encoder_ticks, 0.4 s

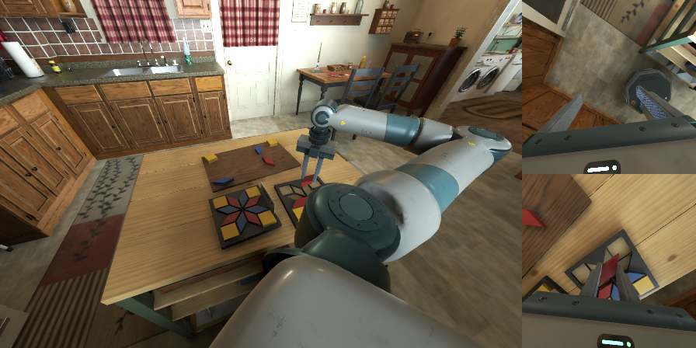R joints 93 123 -89 129 -89 94 90, 201 -614 74, 0 0 -100, -100 -9 0, 33. L joints 2 114 17 126 120 -90 39, 377 438 259, 0 0 -100, 0 -100 0, 128. Torso joints 605. Base. Head -59 41. Camera 95 -72 539, 39 -64 -66, -85 -52 0
3106,3450,1037,3517,1034,3115,3077,33,2065,3342,2237,3478,3410,1024,2491,128,605,0,0,2048,1382,2514

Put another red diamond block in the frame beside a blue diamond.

3119,3520,996,3535,1009,3102,3035,24,2062,3337,2233,3484,3402,1029,2495,128,611,0,0,2048,1382,2514
